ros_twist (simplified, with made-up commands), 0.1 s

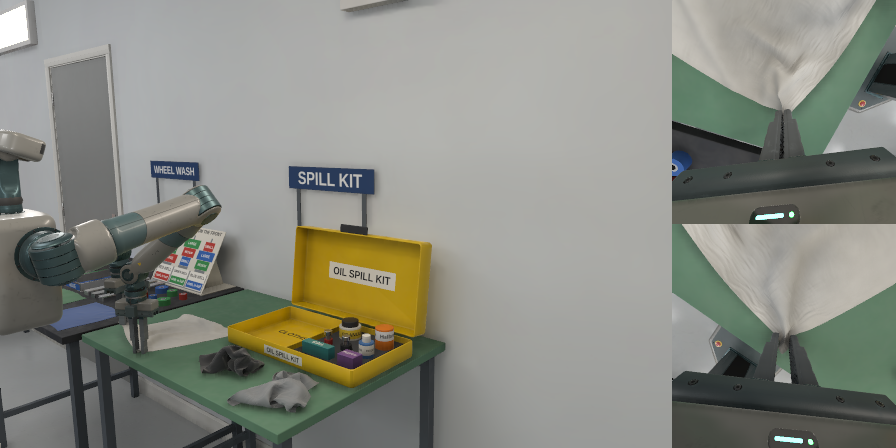R 398 17 14, 0 0 -100, 51 -86 0, 18. L 465 250 40, 0 -1 -100, -88 -48 0, 2. Base. Camera -453 -1617 697, 73 66 -16, 67 -74 -1

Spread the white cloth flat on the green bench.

right_twist: {linear: {x: 0.000, y: 0.009, z: 0.000}, angular: {x: 0.00, y: 0.00, z: 0.00}}
right_gripper: {position: 0.012}
left_twist: {linear: {x: 0.000, y: 0.000, z: 0.000}, angular: {x: 0.00, y: 0.00, z: 0.00}}
left_gripper: {position: 0.003}
cmd_vel: {linear: {x: 0.000, y: 0.000}, angular: {z: 0.00}}
